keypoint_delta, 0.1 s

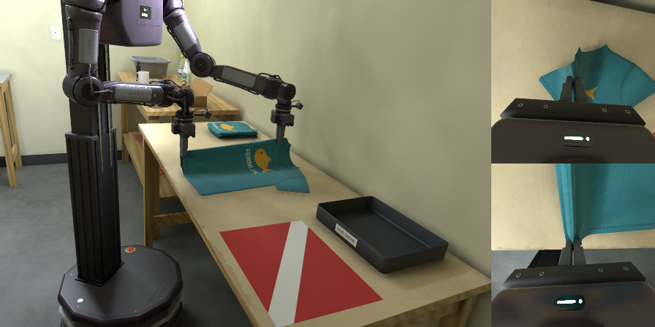R -194 464 1281, 0 100 0, 48 0 -88, 4. L 184 441 1474, 0 100 -1, 47 -1 -88, 5. Base. Camera 1346, 3 36 93, 100 -9 0

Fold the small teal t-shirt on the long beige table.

R508487487501499495497499503 L509478485502500495498500503 B500500500
